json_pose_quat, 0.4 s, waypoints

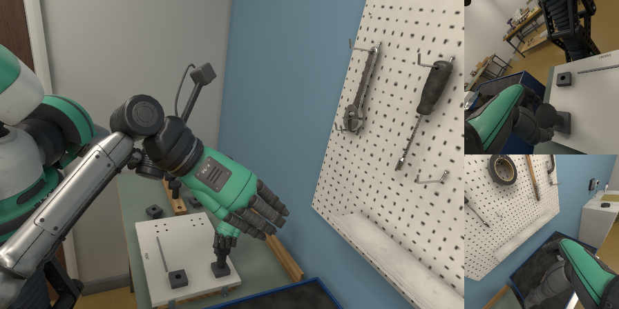R 536 -109 575, 34 66 -67, 82 -56 -13, 96, tips 15 -12 123, 21 106 124, 4 106 125, -13 107 122, -28 104 102. L 493 269 109, 1 -2 -100, 46 89 -1, 35, tips 15 -12 124, 15 -77 126, 6 -45 63, -10 -42 56, -22 -42 51. Base. Camera 510 -544 852, -3 90 -44, 99 8 11
{"right": {"position": [0.536, -0.109, 0.575], "rotation": [0.239, -0.820, -0.404, -0.327], "gripper": 0.096, "thumb": [0.015, -0.012, 0.123], "index": [0.021, 0.106, 0.124], "middle": [0.004, 0.106, 0.125], "ring": [-0.013, 0.107, 0.122], "little": [-0.028, 0.104, 0.102]}, "left": {"position": [0.493, 0.269, 0.109], "rotation": [0.005, 0.239, 0.971, -0.007], "gripper": 0.035, "thumb": [0.015, -0.012, 0.124], "index": [0.015, -0.077, 0.126], "middle": [0.006, -0.045, 0.063], "ring": [-0.010, -0.042, 0.056], "little": [-0.022, -0.042, 0.051]}, "base": [0.000, 0.000, 0.000]}

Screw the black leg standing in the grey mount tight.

{"right": {"position": [0.535, -0.109, 0.575]}, "left": {"position": [0.493, 0.268, 0.112], "rotation": [0.001, -0.120, 0.993, -0.006], "gripper": 0.046, "thumb": [0.015, -0.003, 0.124], "index": [0.015, -0.089, 0.126], "middle": [0.006, -0.044, 0.068], "ring": [-0.010, -0.040, 0.059], "little": [-0.022, -0.041, 0.053]}}
